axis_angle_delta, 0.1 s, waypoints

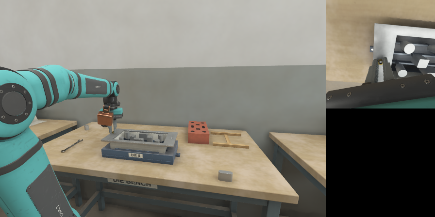R 441 85 111, 0 0 -100, 37 -93 0, 12. Camera -264 -402 408, 94 27 -21, 28 -96 -1

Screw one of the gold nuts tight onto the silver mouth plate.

position: 0.0 0.0 -0.1; rotation: 0.10 0.30 0.95 0.5; gripper: 2.2
